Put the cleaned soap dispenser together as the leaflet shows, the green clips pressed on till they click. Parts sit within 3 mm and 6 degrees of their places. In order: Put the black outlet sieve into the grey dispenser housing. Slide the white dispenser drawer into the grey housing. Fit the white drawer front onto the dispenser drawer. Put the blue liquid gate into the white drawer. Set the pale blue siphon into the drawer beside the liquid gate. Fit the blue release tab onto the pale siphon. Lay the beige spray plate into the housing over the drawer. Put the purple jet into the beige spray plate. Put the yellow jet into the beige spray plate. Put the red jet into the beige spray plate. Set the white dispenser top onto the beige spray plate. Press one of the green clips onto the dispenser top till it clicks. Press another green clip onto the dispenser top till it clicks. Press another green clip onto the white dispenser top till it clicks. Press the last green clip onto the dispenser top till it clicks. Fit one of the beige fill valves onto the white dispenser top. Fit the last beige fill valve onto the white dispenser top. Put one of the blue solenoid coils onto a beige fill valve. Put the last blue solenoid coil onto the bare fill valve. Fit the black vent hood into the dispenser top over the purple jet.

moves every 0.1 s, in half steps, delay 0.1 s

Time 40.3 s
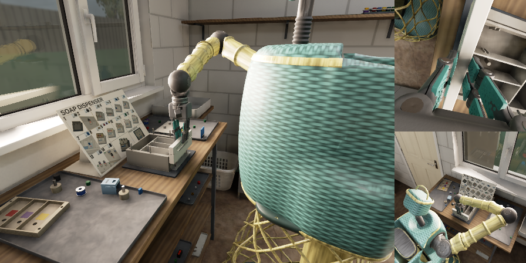C522 R481593468500600500406500534020e529502573

hold
hold
hold
R500500500
hold
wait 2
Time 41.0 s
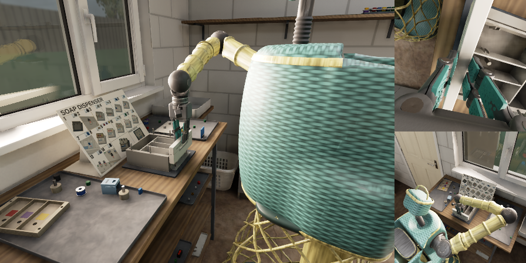C522 R481593468500600500406500534020e529502573

R497504502
R494510501
R496514500
R499514498
R499520498
R500528500e490522504
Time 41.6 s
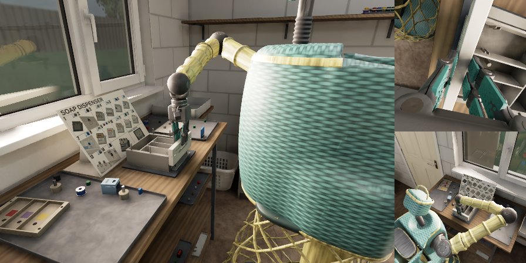C522 R480596468500600500406500534020e528503573

R500528500e490524504
R500522500e494514501
R499512498e496506500
hold
hold
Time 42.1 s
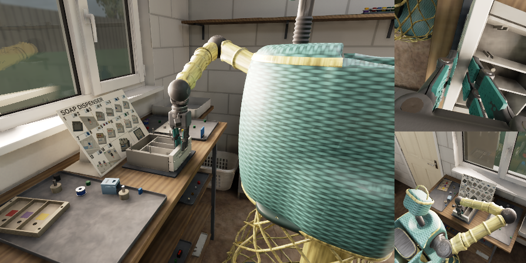C522 R480602468500600500406500534020e526507573

hold
R500500500500500500510
R500500500500500500508
hold
hold
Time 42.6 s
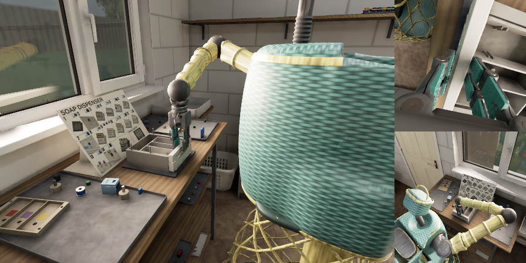C522 R480602468500600500406500534028e526507573

R500496500
R500474500
R502448503
R510430524e551464518
R520430551e580476538
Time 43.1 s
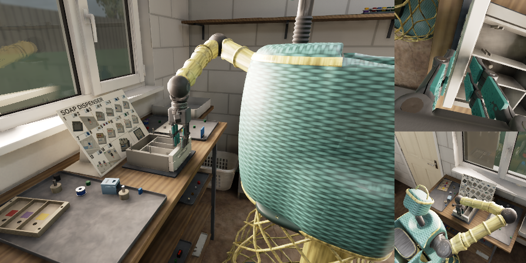C522 R480597469500600500406500534028e528503573

R529456585e605498555
R537484609e626516566
R541504618e635530567
R541510618e635538558
R541514618e636542548
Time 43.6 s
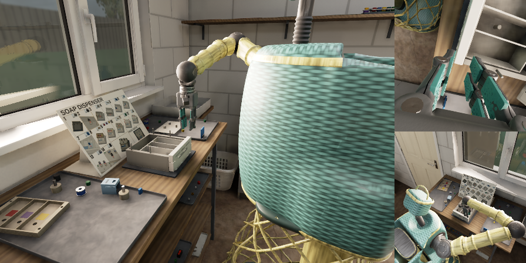C522 R488587492499600499406500534028e557504588

R540516618e635542539
R542516617e633542528
R542516617e628546520
R539524612e619550513
R534532604e600546506
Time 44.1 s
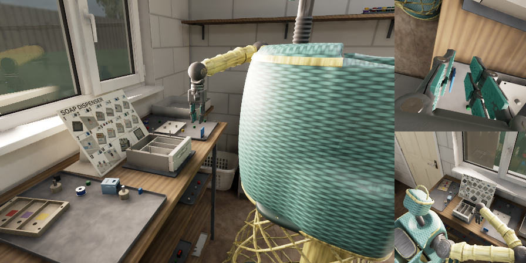C522 R500591523499600499406500534028e593516597

R523540575e568538503
R515538543
R506526517
hold
hold
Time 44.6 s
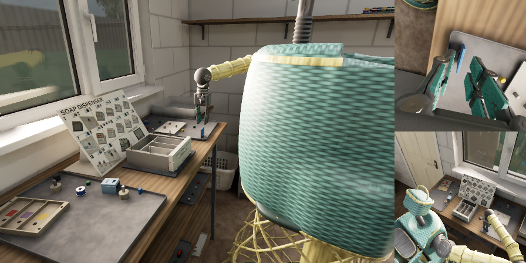C522 R506600541500600499406500534028e610525598

hold
R498514501500500500487
R498526501500496500500
R498534501
R498534501500496500500
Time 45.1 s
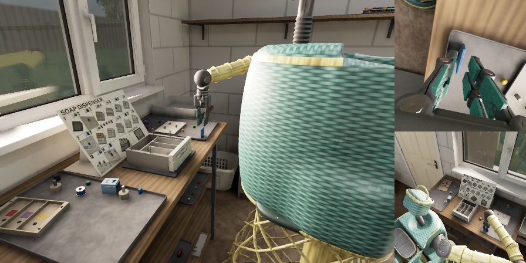C522 R505603541500600500406500533015e609525598

R497534499
R499532498
R499520498
hold
hold
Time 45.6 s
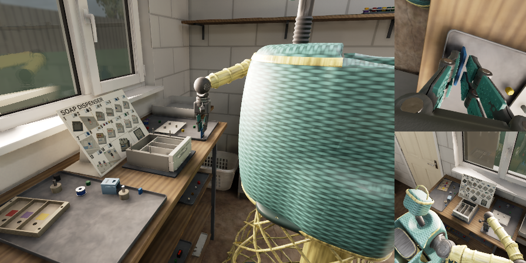C522 R505611541500600500405500531015e607527599

R502498499
hold
R500498500500500500485
R499498498
hold
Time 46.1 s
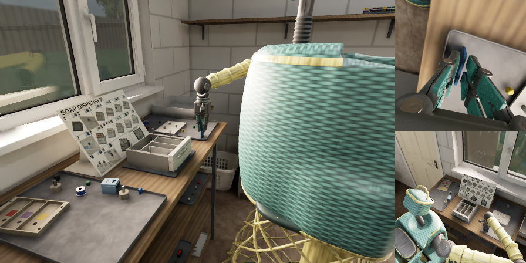C522 R505611541500600500405500531010e608527599

R499500498
R500486500
R500460500e505496497
R493434485
R483420461
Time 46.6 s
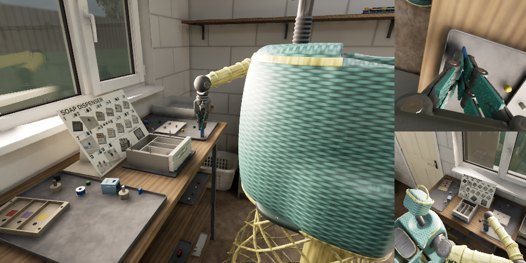C522 R505607541500600500405500531004e609527599

R466426434
R452446407e393448491
R444466391499502498500e368454485
R441478386e361454478
R441482386e362452468
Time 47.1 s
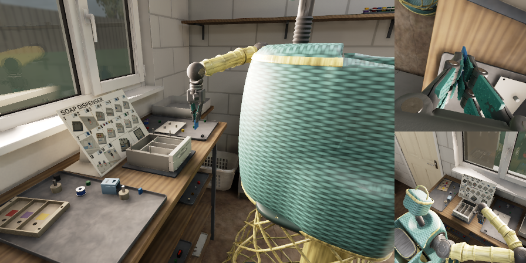C522 R496591522500600500405500532004e588514597

R443482385e364458459
R442484383500502500500e362464452
R440484384e365468445
R441486386498502501500e374468437
R441486386e380472431
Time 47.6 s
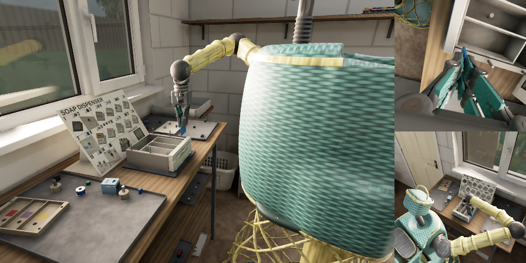C522 R480586492501600501406501533004e550503585

R441492386e384480426
R443504389e389490423
R455522413e412502437
R473538449e443518465
R488536481
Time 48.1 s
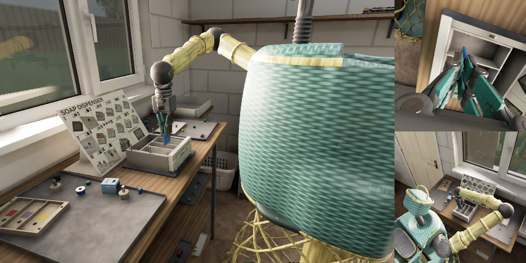C522 R465586463501600500406501533004e521498565

R496520498
hold
hold
hold
R502502503493502504500
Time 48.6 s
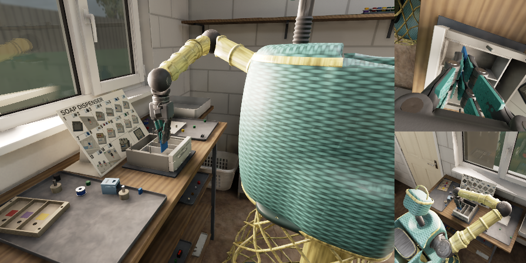C522 R464591461500600500406500533004e517500564

R503504505485502507500
R504504507483500506500
R503504508483500506500
R502506503
R501510502e506520513
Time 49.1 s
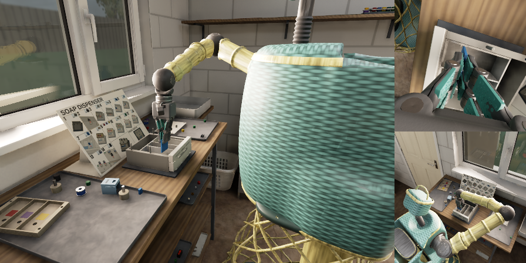C522 R464592462496599488406500534004e523505571

R501512502500500500500e501512506
R499512503e501504502
R500508500504500500500e490498492
R500508496510500496500
R496510490517500494500
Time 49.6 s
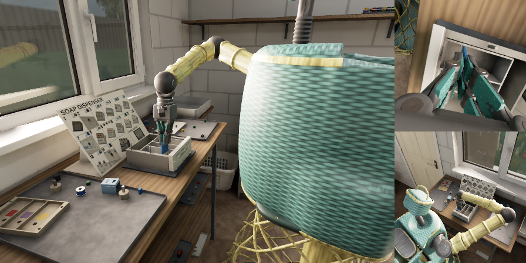C522 R465594463495599488406500534004e523508572

R494514487519500493500
R496522490514500496500
R500532496e479510485
R500538500e487524498
R501538502e490522499
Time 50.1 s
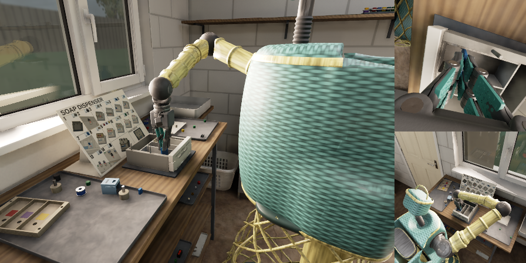C522 R464600460500600500406500534004e514505563

R500530500e492516498
R501522497e494516501
R499512498
R500504500
hold
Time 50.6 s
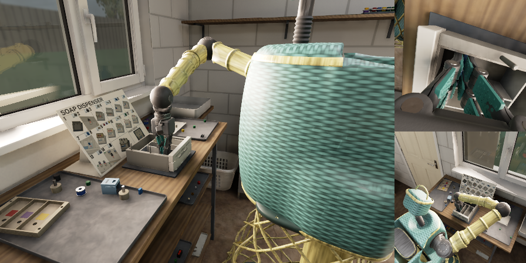C522 R464607461499600500406500534004e512509564

hold
R500500500500500500510
R500500500500500500507
hold
hold
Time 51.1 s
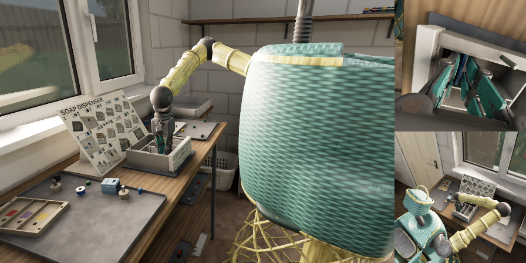C522 R464607461499600500406499534013e512509564

R500486500
R500464500
R499434498e516466499
R500408496e523454500
R482412478502496499500e502454480
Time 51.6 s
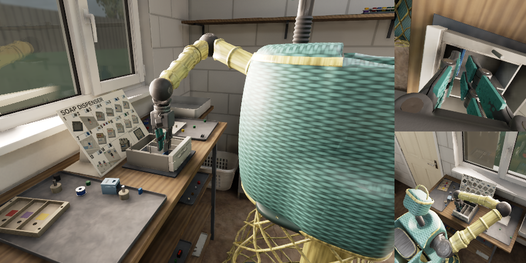C522 R464597461499600500406499534013e515505564

R452444445502490499500e458478451
R427482420501486497500e425502429
R416508411499486498500e415512416
R418520410500486500500e417518412
R421520410499484503500e422524412
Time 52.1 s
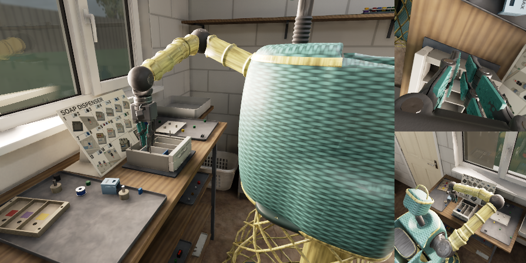C522 R448588444500600500403500525013e503500550

R421522410499484503500e427528409
R419526411500486500500e432532410
R423530414500486500500e438538411
R426536419499486503500e445540414
R441542435499488503500e458534429
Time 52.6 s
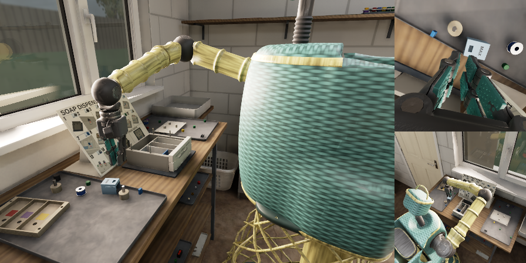C522 R427594421501600500401501511013e484508526

R463546459499492503500e473534456
R484536482
R495518496
hold
R500500500
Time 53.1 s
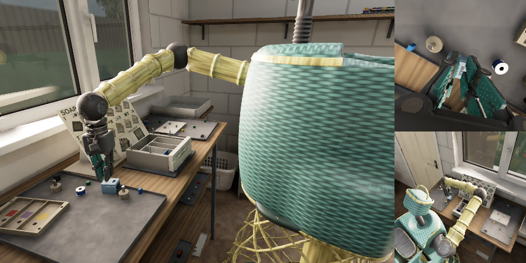C522 R420602413500600500400500507013e477515515

hold
R500504500500500500540
R500510500500500500540
R502516499500500500540
R502516499500500500533
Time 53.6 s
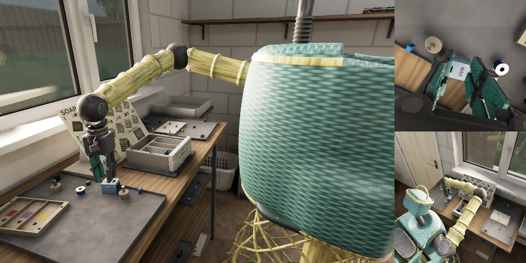C522 R420604413500600500400500507042e477515515

R500518500
R500522500
R502528499e496522500
R502534499
R500530500
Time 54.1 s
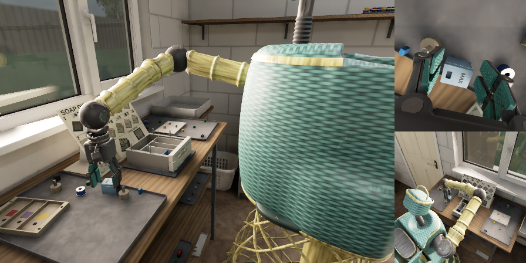C522 R421610413500600500400500507062e476518514

hold
hold
hold
hold
R500500500500500500460
R500500500500500500460
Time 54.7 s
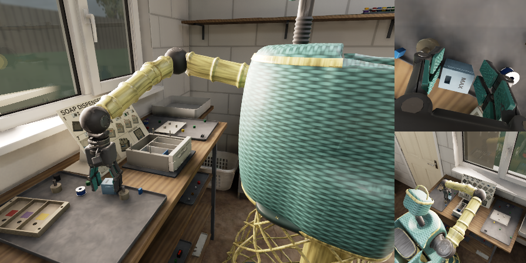C522 R421613413500600500400500507062e476520514

R500500500500500500460
R500500500500500500490
R502486499500500500490
R502460499500500500490
R505430504e513464513
